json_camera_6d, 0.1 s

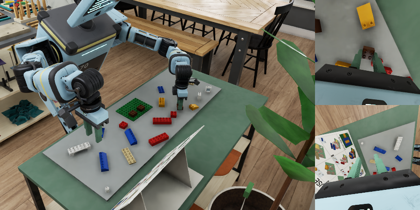R -215 101 933, -6 79 61, -77 -42 48, 39. L 119 1 1491, -4 80 60, 10 61 -79, 30. Base. Camera 938, 4 -80 -60
{"right": {"position": [-0.215, 0.101, 0.933], "rotation": [-0.639, 0.439, -0.631, -0.767, -0.423, 0.482], "gripper": 0.039}, "left": {"position": [0.119, 0.001, 1.491], "rotation": [0.995, -0.027, 0.100, 0.096, 0.605, -0.790], "gripper": 0.030}, "base": [0.000, 0.000, 0.000]}

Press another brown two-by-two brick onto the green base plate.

{"right": {"position": [-0.215, 0.101, 0.933], "rotation": [-0.639, 0.439, -0.631, -0.767, -0.423, 0.483], "gripper": 0.039}, "left": {"position": [0.103, -0.018, 1.480], "rotation": [0.998, 0.005, 0.058, 0.044, 0.606, -0.795], "gripper": 0.000}, "base": [0.000, 0.000, 0.000]}
